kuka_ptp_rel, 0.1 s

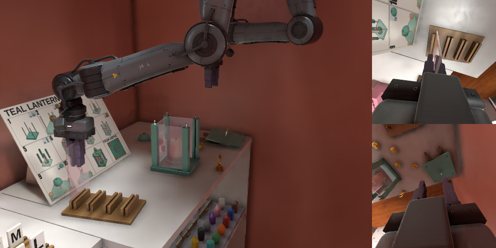R joints -24 -7 14 118 -15 -93 8, 280 -290 245, 0 0 -100, -16 -99 0, 40. L joints 4 3 17 72 -9 -77 -88, 427 367 136, 0 0 -100, -98 -18 0, 8. Torso joints 786. Base. Camera -208 1074 522, 39 -87 -30, -91 -40 0

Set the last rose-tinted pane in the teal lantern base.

R: PTP_REL {A1 -0.05, A2 -0.02, A3 0.08, A4 0.05, A5 -0.02, A6 -0.01, A7 -0.07}
L: PTP_REL {A1 -2.76, A2 -1.31, A3 -1.47, A4 5.83, A5 0.00, A6 -2.63, A7 1.11}
L: GRIP(0.0)
